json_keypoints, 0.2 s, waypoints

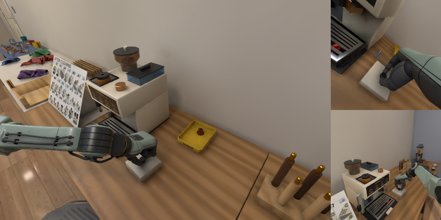R 366 -341 792, 4 0 -100, 98 -19 4, 8, tips 21 36 148, 22 72 150, 8 54 76, -14 51 68. Camera 82 -630 1309, 68 42 -60, 49 -87 -6
{"arm": {"points": [361.0, -340.2, 912.0, 352.0, -337.9, 791.5, 379.9, -343.3, 792.7], "thumb": [20.9, 35.5, 148.3], "index": [22.1, 71.9, 150.1], "middle": [8.4, 54.1, 76.0], "ring": [-13.5, 51.4, 67.5]}}

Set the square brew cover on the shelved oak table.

{"arm": {"points": [361.0, -340.3, 910.9, 356.1, -338.8, 790.6, 375.8, -342.6, 791.4], "thumb": [21.4, 38.0, 147.8], "index": [22.6, 69.4, 149.6], "middle": [8.4, 53.6, 76.2], "ring": [-13.5, 51.4, 67.4]}}
